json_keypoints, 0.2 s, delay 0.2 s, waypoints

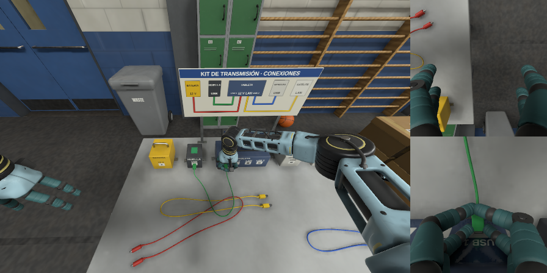R 517 -110 45, 3 0 -100, -1 100 0, 0, tips 18 -8 125, 19 1 122, -19 13 129, -19 -14 129. L 285 429 254, 0 0 -100, 0 100 0, 112, tips 19 66 131, 19 -66 131, -19 -66 131, -19 66 131. Base. Camera 132 0 640, 72 -1 -70, -1 -100 0
{"right": {"points": [514.2, -109.6, 165.3, 517.3, -119.8, 45.3, 517.1, -99.8, 45.3], "thumb": [18.4, -8.5, 125.4], "index": [18.6, 0.7, 121.9], "middle": [-18.6, 13.1, 129.3], "ring": [-18.6, -14.2, 129.5]}, "left": {"points": [284.3, 428.9, 374.2, 285.0, 495.1, 254.4, 284.6, 363.4, 254.0], "thumb": [18.6, 66.0, 131.1], "index": [18.6, -66.0, 131.1], "middle": [-18.6, -66.0, 131.1], "ring": [-18.6, 66.0, 131.1]}, "base": [0.0, 0.0, 0.000]}

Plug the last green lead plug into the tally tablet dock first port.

{"right": {"points": [510.9, -110.5, 165.6, 515.6, -127.3, 45.7, 515.4, -93.4, 45.7], "thumb": [18.4, -18.9, 129.9], "index": [18.6, 15.7, 127.7], "middle": [-18.6, 9.6, 127.5], "ring": [-18.6, -9.0, 127.6]}, "left": {"points": [285.3, 429.5, 373.8, 286.7, 495.2, 253.8, 285.6, 363.5, 253.9], "thumb": [18.6, 66.1, 131.0], "index": [18.6, -66.1, 131.0], "ring": [-18.6, 66.1, 131.0]}, "base": [-0.4, 0.0, 0.000]}
